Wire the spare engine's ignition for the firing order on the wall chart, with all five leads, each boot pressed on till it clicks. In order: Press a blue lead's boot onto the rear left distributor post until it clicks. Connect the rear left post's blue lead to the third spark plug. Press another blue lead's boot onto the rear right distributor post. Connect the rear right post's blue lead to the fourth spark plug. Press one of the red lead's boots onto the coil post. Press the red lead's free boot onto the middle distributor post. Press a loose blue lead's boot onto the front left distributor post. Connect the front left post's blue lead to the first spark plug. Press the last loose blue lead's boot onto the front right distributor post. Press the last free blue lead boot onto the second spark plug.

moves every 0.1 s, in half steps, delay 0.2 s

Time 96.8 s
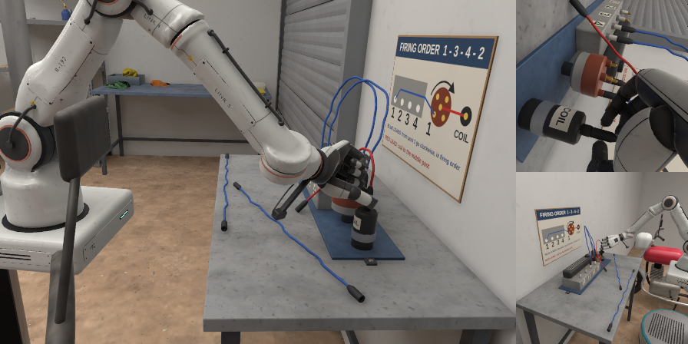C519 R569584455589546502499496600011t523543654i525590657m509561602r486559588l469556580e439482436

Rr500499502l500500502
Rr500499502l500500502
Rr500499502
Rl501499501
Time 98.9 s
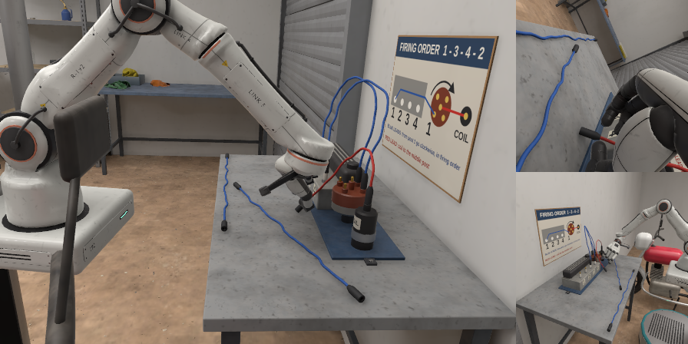C519 R533604493531586540465471589013t524542655i524591657m509562605r486557594l470555585e448488443

R506512515
R502502506
hold
hold
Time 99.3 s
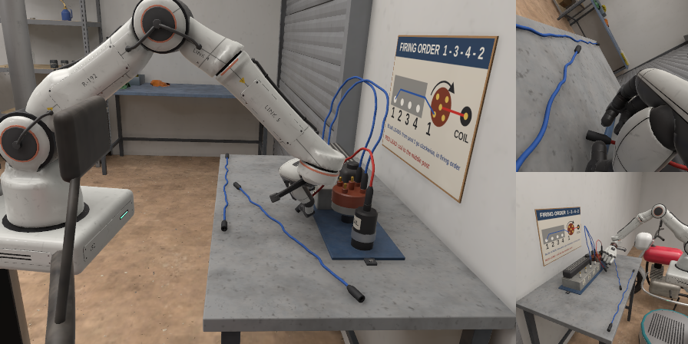C519 R534610499525587542463469587013t524542655i524591657m509562605r486557594l470555585e455496446

hold
R499500503500500500500
R500502506499500503500
R499502509499498503500
R499502509499498503500
R503504507
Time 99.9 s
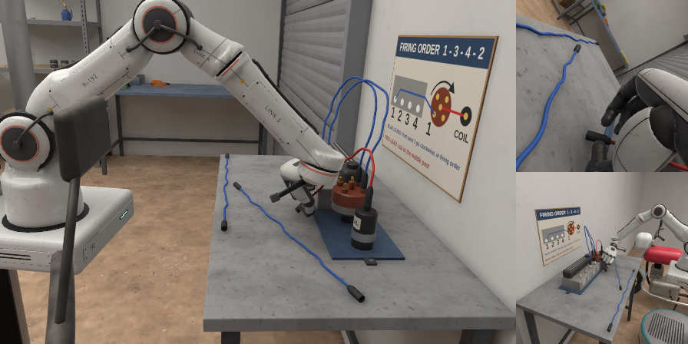C519 R535610500524588542463469588013t524542655i524591657m509562605r486557594l470555585e456496447

R509506505
R509508505
R507508506
R507504506
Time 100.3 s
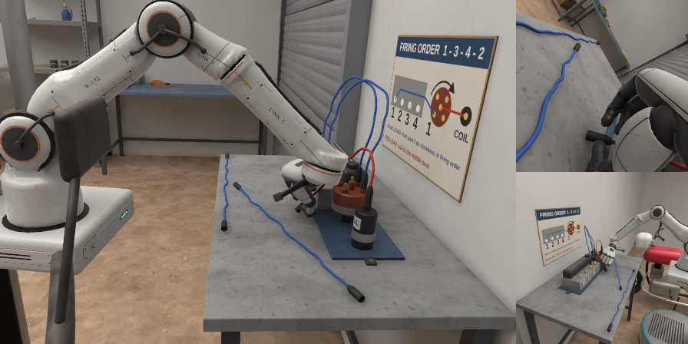C519 R536612502523588541463469587013t524542655i524591657m509562605r486557594l470555585e457498448

R506502504
hold
hold
hold
